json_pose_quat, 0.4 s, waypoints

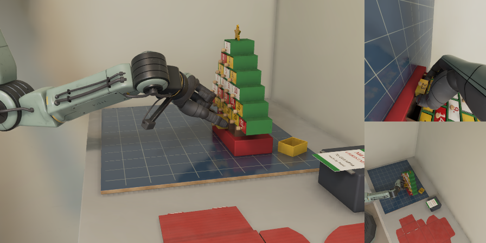R 667 -76 74, 82 -4 -57, 4 100 -1, 26, tips 20 25 149, 19 87 150, 8 54 76, -13 51 67. Base. Camera 375 -938 363, 22 93 -31, 97 -23 -1
{"arm": {"position": [0.667, -0.076, 0.074], "rotation": [0.465, 0.016, 0.885, -0.012], "gripper": 0.026, "thumb": [0.020, 0.025, 0.149], "index": [0.019, 0.087, 0.150], "middle": [0.008, 0.054, 0.076], "ring": [-0.013, 0.051, 0.067]}, "base": [0.000, 0.000, 0.000]}

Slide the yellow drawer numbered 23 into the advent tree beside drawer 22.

{"arm": {"gripper": 0.029, "thumb": [0.020, 0.023, 0.149], "index": [0.019, 0.089, 0.150], "middle": [0.008, 0.053, 0.079], "ring": [-0.013, 0.050, 0.069]}}
